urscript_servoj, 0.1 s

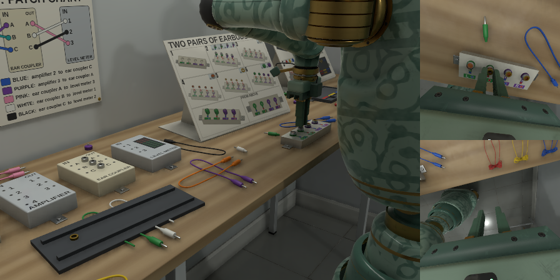R joints 129 101 -108 134 138 -125 64, 308 -415 193, 1 1 -100, 26 -97 -1, 25. L joints 101 6 -111 107 109 -84 141, 364 -21 52, 0 1 -100, 26 -97 -1, 14. Torso joints 287. Base. Camera -367 832 405, 76 -55 -35, -59 -81 0
servoj([2.2510, 1.7552, -1.8905, 2.3384, 2.4113, -2.1865, 1.1128]) # right
rq_move(198) # right
servoj([1.7555, 0.1048, -1.9332, 1.8746, 1.9025, -1.4579, 2.4642]) # left
rq_move(223) # left
set_torso([0.287])
set_base([0.000, 0.000, 0.0000])

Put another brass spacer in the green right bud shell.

servoj([1.7516, 0.1049, -1.9361, 1.8749, 1.8968, -1.4559, 2.4649]) # left
rq_move(226) # left
set_base([0.000, 0.000, 0.0001])
